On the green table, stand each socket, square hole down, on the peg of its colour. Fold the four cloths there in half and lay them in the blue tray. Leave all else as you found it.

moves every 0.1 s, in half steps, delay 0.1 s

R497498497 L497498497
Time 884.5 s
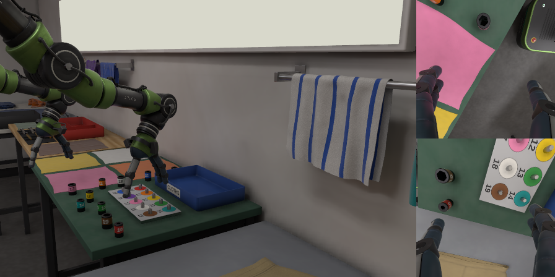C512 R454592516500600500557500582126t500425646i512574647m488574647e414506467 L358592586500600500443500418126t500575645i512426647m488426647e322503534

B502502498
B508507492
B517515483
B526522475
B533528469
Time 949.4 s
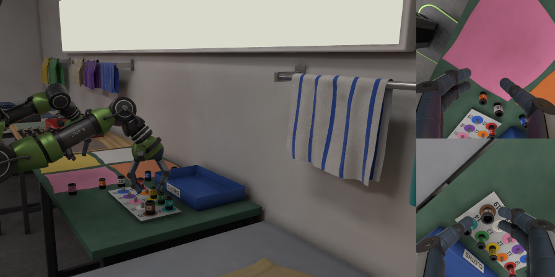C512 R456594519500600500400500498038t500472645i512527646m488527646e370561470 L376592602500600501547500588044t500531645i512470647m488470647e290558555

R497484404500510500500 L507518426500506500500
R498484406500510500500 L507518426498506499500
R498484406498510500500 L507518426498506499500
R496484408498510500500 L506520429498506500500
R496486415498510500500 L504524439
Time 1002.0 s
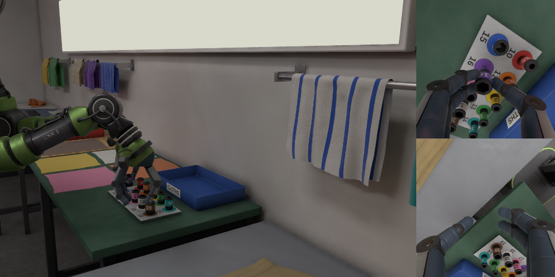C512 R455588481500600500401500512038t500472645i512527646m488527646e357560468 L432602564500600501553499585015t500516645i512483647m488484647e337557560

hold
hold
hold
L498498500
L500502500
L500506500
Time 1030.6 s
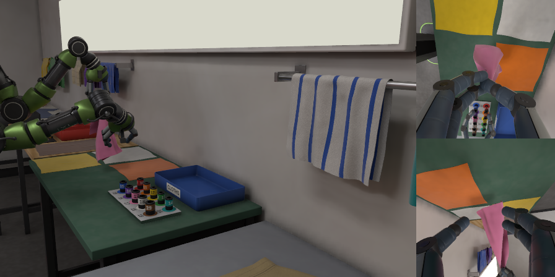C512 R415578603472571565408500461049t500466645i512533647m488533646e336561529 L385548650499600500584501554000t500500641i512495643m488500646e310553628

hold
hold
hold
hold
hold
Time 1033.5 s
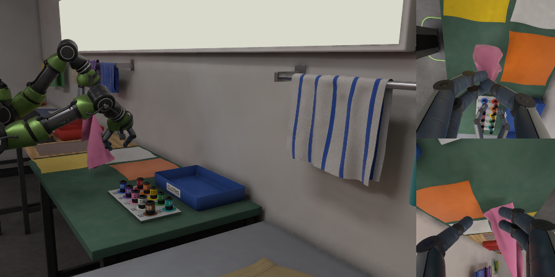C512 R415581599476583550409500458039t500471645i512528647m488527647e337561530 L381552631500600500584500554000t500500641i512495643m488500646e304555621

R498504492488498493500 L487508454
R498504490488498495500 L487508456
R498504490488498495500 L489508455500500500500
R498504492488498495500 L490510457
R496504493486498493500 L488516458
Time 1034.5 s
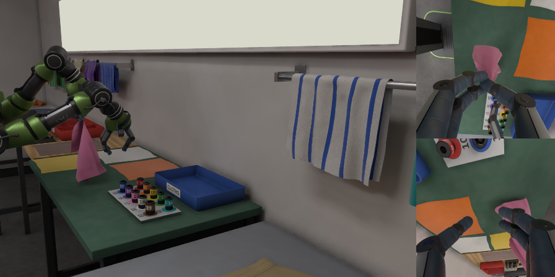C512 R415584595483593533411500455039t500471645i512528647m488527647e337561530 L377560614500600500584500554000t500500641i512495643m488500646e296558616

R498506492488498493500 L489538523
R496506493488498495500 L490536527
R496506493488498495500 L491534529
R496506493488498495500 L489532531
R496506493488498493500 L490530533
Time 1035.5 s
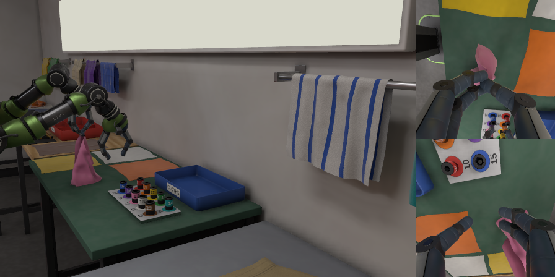C512 R414588591492599515412500452039t500471645i512528647m488527647e335561529 L373576627500600500584500554000t500500641i512495643m488500646e282560620

R491512498488498493500 L494528534
R490512500488498493500 L493528532
R488514503490498494500 L494528534
R487514505493498496500 L494528534
R487514507495498497500 L496528536
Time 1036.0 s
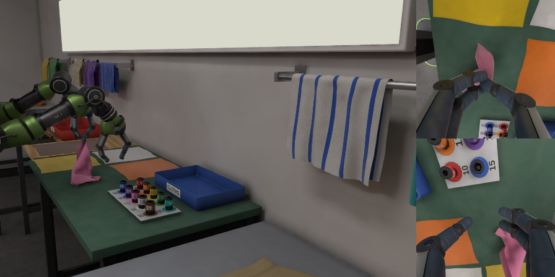C512 R413590591497600506413500451039t500471645i512528647m488527647e334561529 L372582634500600500584500554000t500500641i512495643m488500646e278561621

R486512510495498497500 L496530536
R485514508495498497500 L496530534
R485514508495498497500 L496530534
R487512507 L497526532
R489508507498498499500 L498522527
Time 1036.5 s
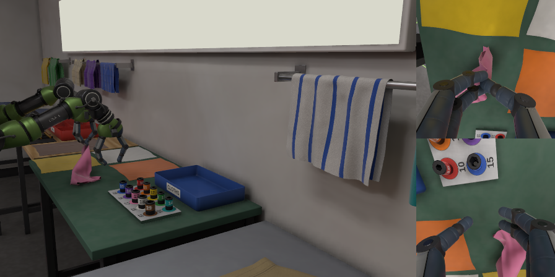C512 R410594593499600501414500449039t500471645i512528647m488527647e333561528 L372589643500600500584500554000t500500641i512495643m488500646e276561621

R491506506 L498516519
R495504503 L497510513
L498504507
hold
hold
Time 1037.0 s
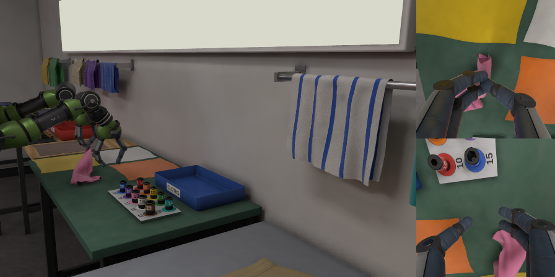C512 R409596594500600500414500448039t500471645i512528647m488527647e332561528 L371593647500600500584500554000t500500641i512495643m488500646e275561621

hold
hold
hold
hold
hold
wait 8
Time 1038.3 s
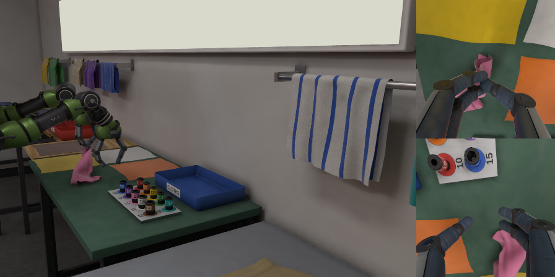C512 R409596594500600500414500448039t500471645i512528647m488527647e332561528 L371593647500600501584500554000t500500641i512495643m488500646e275561621

hold
hold
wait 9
R495500503500498498500i500499500m500499500
R490502509
R483506516500494500500
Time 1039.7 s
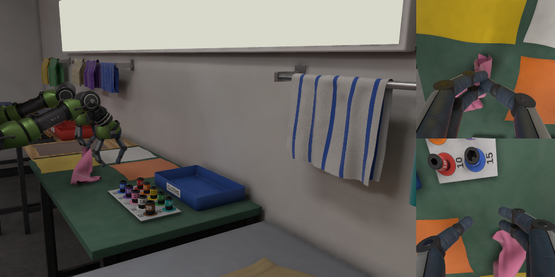C512 R409596594500600500415500448039t500471645i512528647m488527647e332561528 L371593647500600501584500554000t500500641i512495643m488500646e275561621

R475510525500492500500
R469514532500490500500
R466516537500488500500
R464516538500488500500
R462516540500488500500
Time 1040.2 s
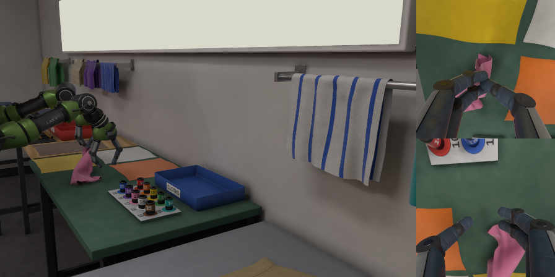C512 R403598600501600500418500443038t500471645i512527647m488527647e332561527 L371593647500600501584500554000t500500641i512495643m488500646e275561621

R462518540500488500500
R462518540500488500500
R462518540500488502500
R462518540502488501500
R464520538502488500500
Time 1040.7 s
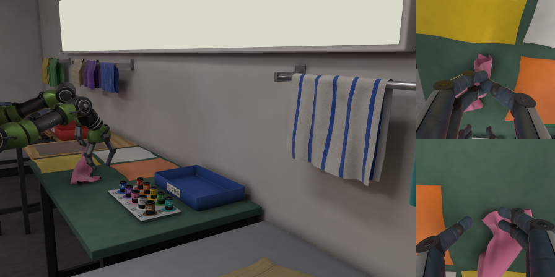C512 R395603610500600499424500435038t500471645i512527647m488527647e333561528 L371593647500600501584500554000t500500641i512495643m488500646e275561621

R465526535502488500500
R471534525500490500500
R479544517
R488546509
R493542504
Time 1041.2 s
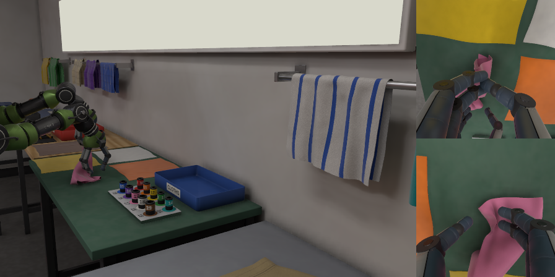C512 R389609616501600499429500429038t500471645i512527647m488527647e334561529 L371593647500600501584500554000t500500641i512495643m488500646e275561621

R496532501
R496522499
hold
hold
hold
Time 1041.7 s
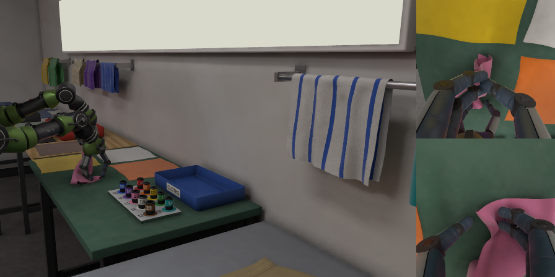C512 R388616617500600499429500429038t500471645i512527647m488527647e333561529 L371593647500600501584500554000t500500641i512495643m488500646e275561621

hold
R500500500
R500502500
R498504500
R498504499
hold
Rm500501500
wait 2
Rm500501500
hold
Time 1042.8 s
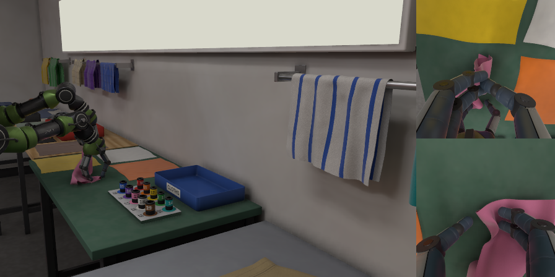C512 R388617617500600499429500429038t500471645i512527646m488527647e334561529 L371593647500600501584500554000t500500641i512495643m488500646e275561621

hold
Rt500505500i500495500m500496500
hold
Rt500505500m500495500
R500500500t500505500i500495500m500495500
Rt500504500m500495500
Rt500505500i500495500m500495500
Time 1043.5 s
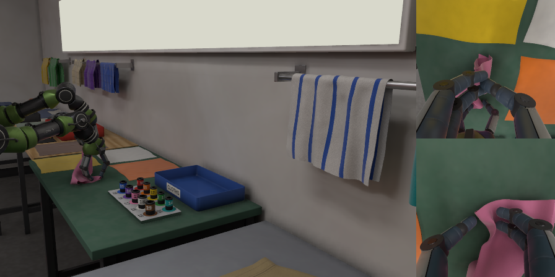C512 R388617617500600499429500429029t500477645i512524646m488522646e334561529 L371593647500600501584499554000t500500641i512495643m488500646e275561621

Rt500505500i500495500m500495500
Rt500504500m500495500
Rt500505500i500495500m500495500
Rt500505500i500495500m500495500
Rt500505500i500495500m500495500
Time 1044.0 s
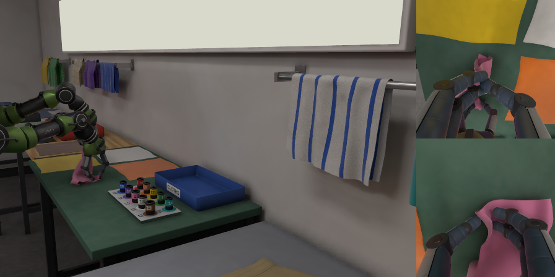C512 R388617617500600499429500429014t500485645i512518646m488515647e334561529 L371593647500600501584500554000t500500641i512495643m488500646e275561621

Rt500505500i500495500m500495500
Rt500505500i500495500m500495500
R498502500t500505500i500495500m500494500
Rt500505500i500495500m500494500
Rt500505500i500495500m500494500
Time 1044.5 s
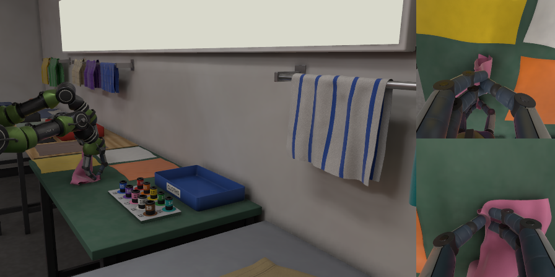C512 R388617617500600499429500429001t500493645i512512647m488509647e334561529 L371593647500600501584500554000t500500641i512495643m488500646e275561621

Rt500505500i500495500m500494499
R500502498t500505500i500495500m500498499
Rt500502499i500494500
R500502498i500493499
Rt500507497i500495498m500494498
Rt500517492i500489494m500487494
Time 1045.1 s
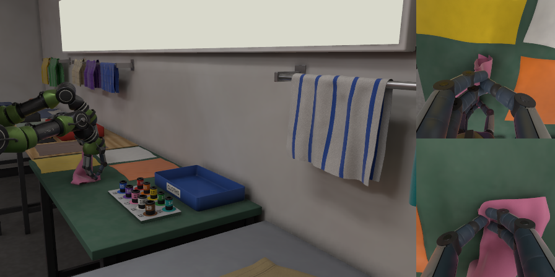C512 R388616617500600499429500429000t500495646i512508648m488508647e334561529 L371593647500600501584500554000t500500641i512495643m488500646e275561621

R498500499t500525486i500482491m500481491
R498500499t500527483i500479489m500478489
hold
R500502498m500479489
hold
hold
hold
hold
R498502499
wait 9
R500498498
R500492498500502500500 L500496498
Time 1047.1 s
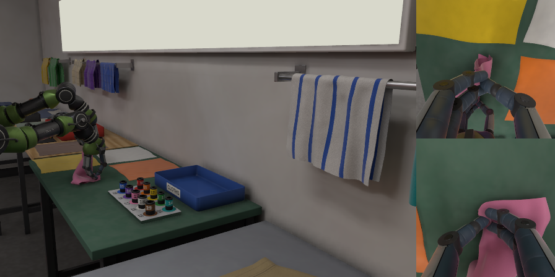C512 R388617617501600500429500429000t500497646i512508647m488507647e333561529 L371593647500600501584500554000t500500641i512495643m488500646e275561621

R501482498500504500500 L500490498
R501470498500506500500 L498484499
R503460497500506502500 L498482499
R505454497500506502500 L498480499
R505452497500508500500 L498478499
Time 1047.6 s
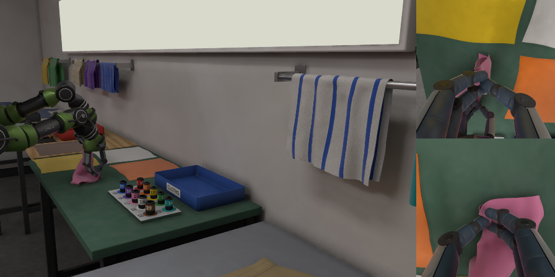C512 R388612617500600500427500432000t500497646i512508647m488507647e334561529 L371591647500600501584500554000t500500641i512495643m488500646e275561621

R507452494500508500500 L498478499
R506452492500508500500 L498478500
R508452490500508500500 L500478500
R508452490500508500500 L498478499
R508454492500508500500 L498480499
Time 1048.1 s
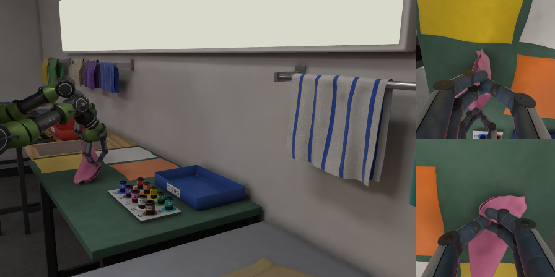C512 R390603616500600500424500435000t500497646i512508647m488507647e334561530 L371587647500600501584499554000t500500641i512495643m488500646e277561621

R506454490500508500500 L498480499
R506454490500508500500 L500478498
R508452490500506500500 L500478498
R508454490500506500500 L500478498
R508454490498506500500 L498478499498500500500
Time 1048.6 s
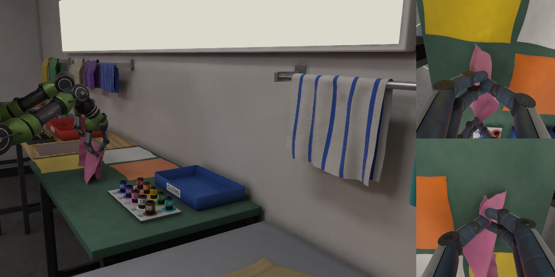C512 R392591614500600500419500441000t500497646i512508647m488507647e335561532 L371582647500600501584499554000t500500641i512495643m488500646e279560622

R508454490498508500500 L498478499
R508452490500508500500 L498478499
R508454490500508500500 L498480499
R508456490500506500500 L498480499
R506462490500506500500 L498482499
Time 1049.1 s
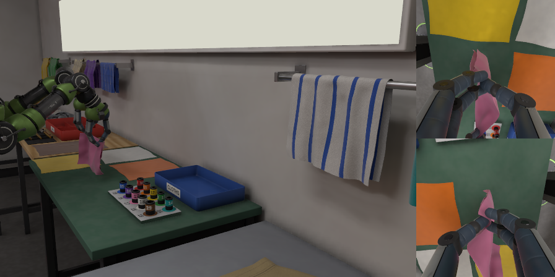C512 R394582612499600500416500445000t500497646i512508647m488507647e337560535 L371578647500600500584500554000t500500641i512495643m488500646e281560622

R504472493 L500486500
R501482496 L500490500
R500490498498502500500
L498498499
hold
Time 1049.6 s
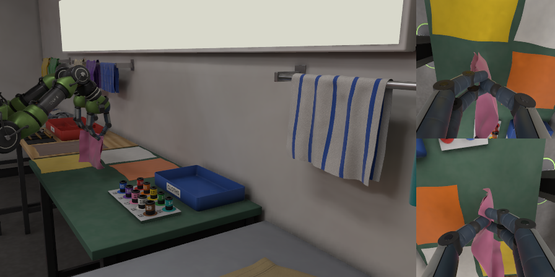C512 R395575610499600500415500448000t500497646i512508647m488507647e339560537 L371574647500600500584500554000t500500641i512495643m488500646e282560623

hold
hold
hold
hold
hold
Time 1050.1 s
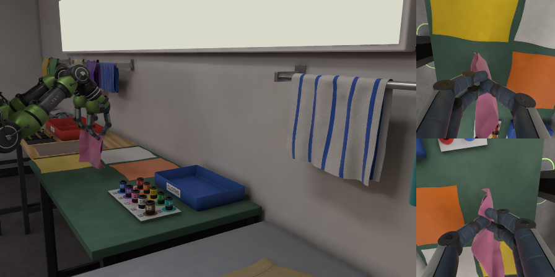C512 R395575610499600500414499448000t500497646i512508647m488507647e339560538 L371574647500600500584500554000t500500641i512495643m488500646e282560623

hold
hold
R504498499 L502498500
R510496500 L508496500
R521494501 L519494504
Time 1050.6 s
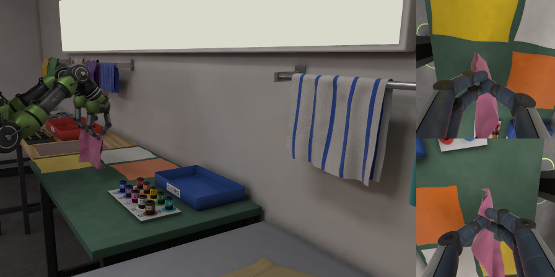C512 R395575610499600500414499448000t500497646i512508647m488507647e339560538 L371575647500600500584500554000t500500641i512495643m488500646e282560623

R530490503501502498500 L530490505
R540488505 L541488507
R547486507501504498500 L545488508m500519490
R551486506500504500500 L547486509
R551486506 L550486511
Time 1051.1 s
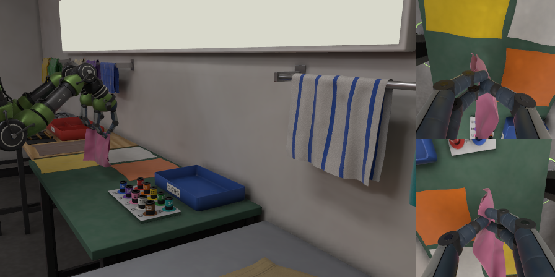C512 R403573611500600500414500449000t500497646i512508647m488507647e343559542 L379573648500600500584500554000t500500641i512495643m488500646e290559624

R551486506500502500500 L550486511
R549484507 L549486509
R549484507500504498500 L547486509
R549484507 L547484509
R551486506 L547484509
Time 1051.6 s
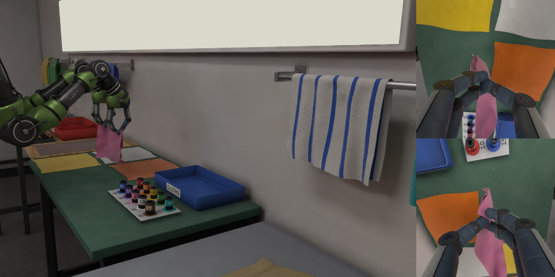C512 R415570613500600500413500451000t500497646i512508647m488507647e350557548 L390570651500600500584500554000t500500641i512495643m488501646e301556626

R551486506502502500500 L547486509
R551486506502504500500 L549486509
R551484506 L549486509
R549484507500504498500 L549484509
R549484507 L547486509
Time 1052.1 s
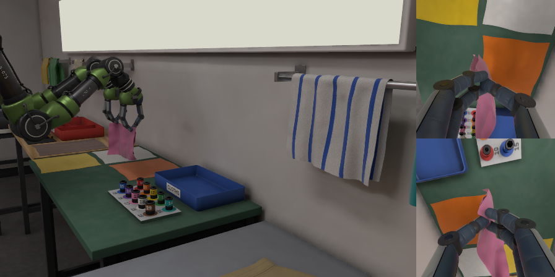C512 R427567615500600500411500454000t500497646i512508647m488506647e358554553 L402567653500600500584500554000t500500641i512495643m488501646e312552629

R549486507 L548486511
R549486507502502500500 L548486511
R545486506 L544486510
R540486505500504498500 L537488508
R528490504 L526492504
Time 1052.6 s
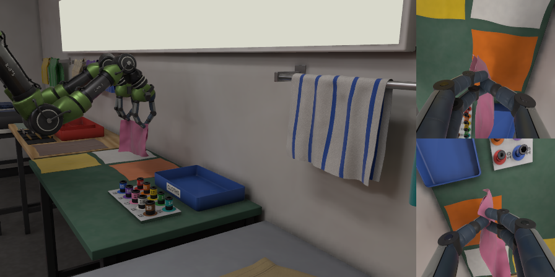C512 R437564617500600501411500455000t500497646i512508647m488506647e366550558 L412565656500600500584500554000t500500641i512495643m488501646e322546631

R517492502 L517494502
hold
R502496500
hold
hold
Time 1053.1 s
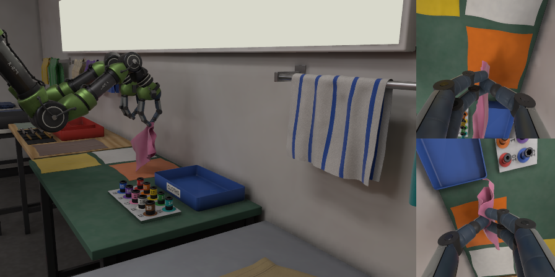C512 R443563617501600500410501456000t500497646i512508647m488506647e369548559 L418563657500600500584500554000t500500641i512495643m488501646e326544631

L498498500
Lm500514490 B500495500
B501485500
Lt500487493i500507497m500512492 B502474500
R504500491502500501500 Lt500494496i500503499m500508495 B502464500
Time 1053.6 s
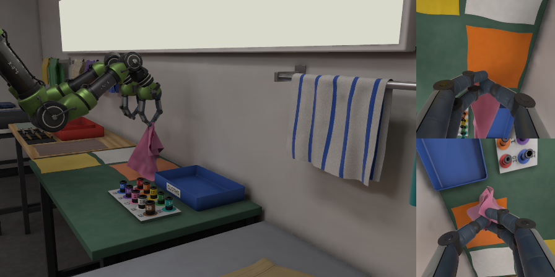C512 R444563616501600500410501456000t500497646i512508647m488506647e370548557 L418563656500600499584500554000t500500641i512495643m488500645e327544629

Lt500500499i500498501m500503498 B502455499
Lt500506502i500493502m500498500 B503448499
Lt500506503m500498501 B504443499
Li500495502 B504439500
Lt500504502 B504438500
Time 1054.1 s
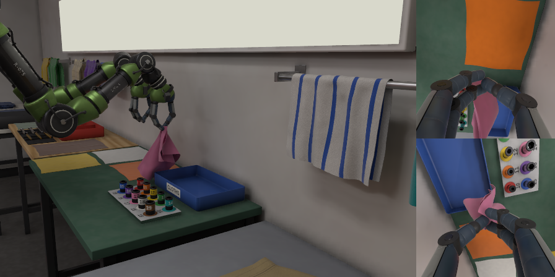C512 R458563597501600501410501456000t500497646i512508647m488506647e385548537 L432563637500600500584500554000t500502641i512491645m488498646e342544609

Lm500499500 B504438500
Lt500504501 B503440499
B503444499
Li500501500m500499500 B503450499
B503457500
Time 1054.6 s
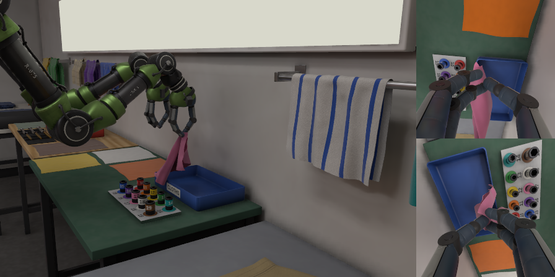C512 R480563568500600501410501457000t500497646i512508647m488506647e405548510 L454563607500600500584500554000t500506643i512487646m488497646e362544582

Lt500504502i500502501m500497501 B502466500
Lt500502502i500504501m500498501 B501476500
Li500504500 B501487500
Lt500498501i500506500
Lt500497501i500505500
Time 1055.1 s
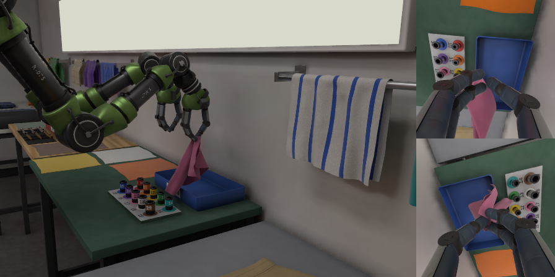C512 R489563554500600501410501457000t500497646i512508647m488506647e415548497 L464563594500600500584500554000t500509645i512490647m488495647e371544569

Lt500495497i500505498m500506497
Lt500485492i500512494m500513494
Lt500478486i500518490m500519489
Lt500484491i500513493m500514492
Lt500492496i500507497m500508496
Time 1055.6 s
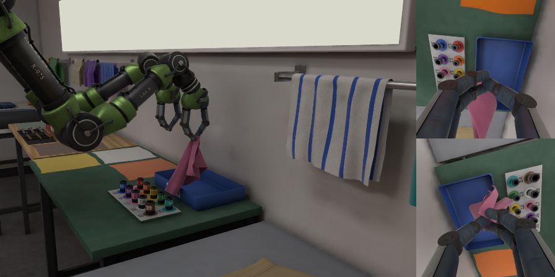C512 R489563555501600501410501457000t500497646i512508647m488506647e415548497 L463563594500600500584500554000t500503643i512498645m488499645e372544569

Lt500499500i500501500m500502500
Lt500503501i500498501m500498501
Lt500503501
Li500499500
hold
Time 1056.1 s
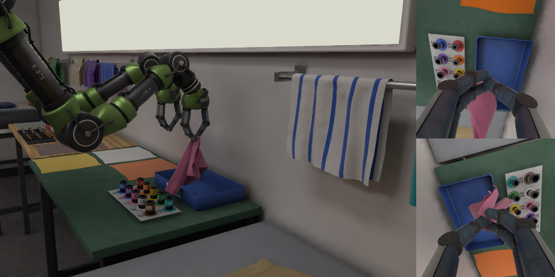C512 R489563555501600501410501457000t500497646i512508647m488506647e415548497 L464563594500600500584500554000t500505643i512496646m488497646e372544569

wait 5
Li500501500m500501500
Lt500500501
Lt500500501
Lt500499500
hold
R498496500 L496498501t500503500i500498500m500498500
R498490500 L495500505t500512501i500489501m500488501
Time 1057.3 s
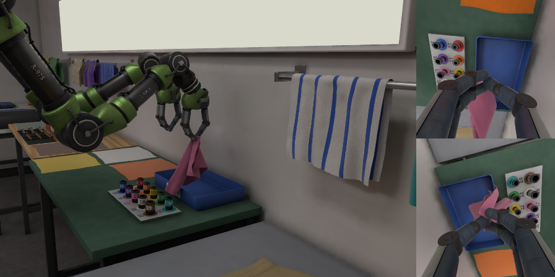C512 R489563555500600501410501457000t500497646i512508647m488506647e415548497 L464563594500600500584500554000t500505644i512496646m488497647e372544569

R497480503 L492500510500498500500t500519501i500486500m500479500
R497470505 L488502519t500520501i500480501m500480500
R498460507 L486502526500496500500m500485500
R498452507 L483504531500496500500t500506500i500490500m500493500
R497448511 L481504533500494500500
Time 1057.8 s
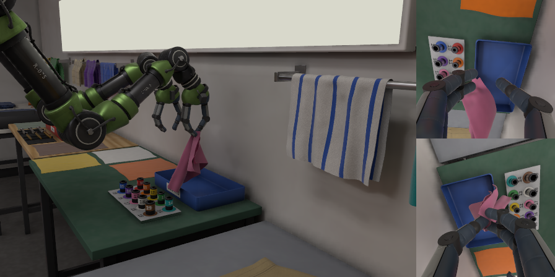C512 R489559555500600501410501457000t500497646i512508647m488506647e416546499 L463564597500600500584500555029t500525645i512480647m488478647e371544570

R495448514498498500500 L479506534500494500500
R495452522 L479504534
R493458530 L480504536500496500500
R491468541500496500500 L482504535500494500500
R488480546 L480506536
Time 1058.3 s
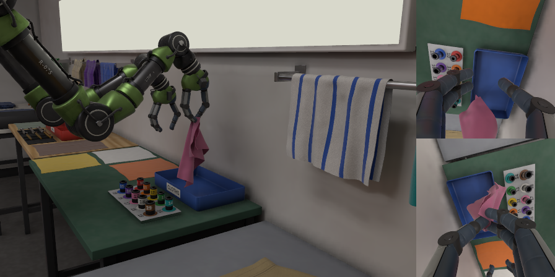C512 R489548560500600500410500456000t500497646i512508647m488506647e420542504 L458565605500600500581500558038t500528645i512473646m488473647e368545573

R487490550500494500500 L479506534502494500500
R488494552 L479504534
R490494552500496500500 L482504535500494500500
R489496550502496500500 L482504535500494500500
R490496552502494500500 L482504535
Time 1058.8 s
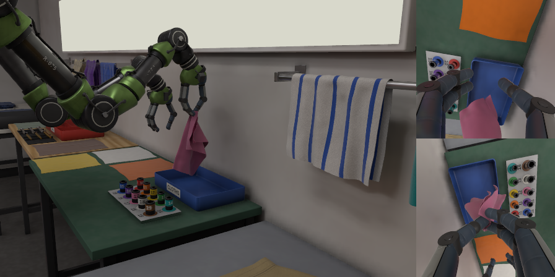C512 R487545570500600499412500453000t500497646i512508647m488506647e421537511 L455566612500600500579500561038t500528645i512473646m488473647e366546576

R488498552 L481504533500496500500
R489494548500496500500 L481504531500496500500
R490496544500496500500 L482504529500496500500
R491496533502496500500 L487502522502496500500
R493498522 L491500514
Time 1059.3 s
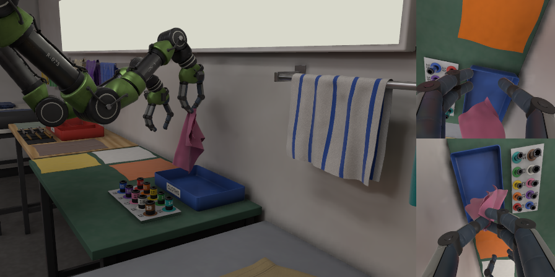C512 R485545583500600500414500450000t500497646i512508647m488506647e421533517 L450568621500600500576500564038t500528645i512473646m488473647e364547578

R495498512 L494500508500498500500
hold
hold
hold
hold
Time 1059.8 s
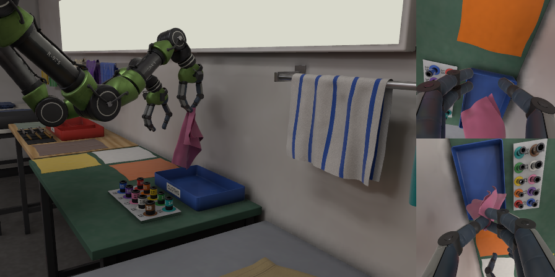C512 R484545586500600500414500449000t500497646i512508647m488507647e421532519 L449568623500600500575500566038t500528645i512473646m488473647e364547579

hold
R499498496
hold
hold
hold
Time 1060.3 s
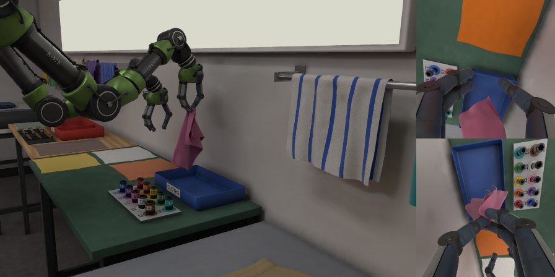C512 R484544586500600500414500449000t500497646i512508647m488507647e421532519 L449568623500600500575500566038t500528645i512473646m488473647e364547579

hold
hold
hold
hold
hold
